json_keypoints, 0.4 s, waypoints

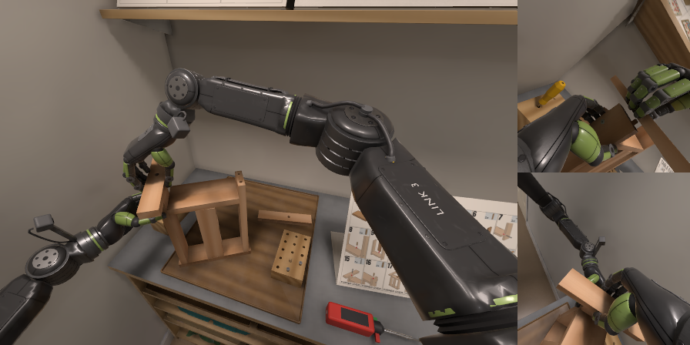R 504 130 332, 0 3 -100, -2 100 3, 34, tips 15 22 124, 22 71 125, 5 71 126, -12 71 122, -28 67 109. L 515 138 253, 0 -100 0, -100 0 -1, 53, tips 15 -14 124, 21 -82 125, 4 -82 125, -13 -82 121, -27 -77 109. Base. Head -13 38. Camera 108 -17 640, 77 -18 -61, -22 -98 0
{"right": {"points": [504.1, 126.4, 451.5, 504.4, 103.7, 330.6, 503.1, 157.2, 332.4], "thumb": [14.8, 22.3, 124.0], "index": [21.5, 70.8, 125.3], "middle": [4.8, 71.1, 125.6], "ring": [-12.2, 71.1, 121.9], "little": [-27.5, 66.6, 108.9]}, "left": {"points": [514.3, 258.2, 252.2, 478.0, 138.1, 252.3, 551.1, 138.3, 252.8], "thumb": [15.3, -13.9, 124.1], "index": [20.9, -81.8, 125.3], "middle": [3.9, -82.2, 125.4], "ring": [-12.6, -82.4, 121.2], "little": [-27.4, -77.2, 109.1]}, "base": [0.0, 0.0, 0.000], "head": [-0.222, 0.659]}

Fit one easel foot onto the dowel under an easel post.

{"right": {"points": [504.2, 127.2, 446.0, 504.5, 112.9, 325.3, 503.5, 151.4, 326.9], "thumb": [17.3, 62.3, 108.0], "index": [19.9, 48.4, 118.2], "middle": [4.8, 58.1, 120.5], "ring": [-12.5, 64.6, 119.8], "little": [-28.5, 66.6, 108.9]}, "left": {"points": [514.4, 258.5, 251.5, 485.7, 138.4, 251.6, 544.0, 138.6, 251.8], "thumb": [18.9, -65.9, 103.1], "index": [20.2, -51.8, 118.3], "middle": [4.6, -64.2, 121.2], "ring": [-12.4, -74.4, 120.1], "little": [-27.5, -77.0, 109.1]}, "base": [-0.2, 0.0, 0.000]}
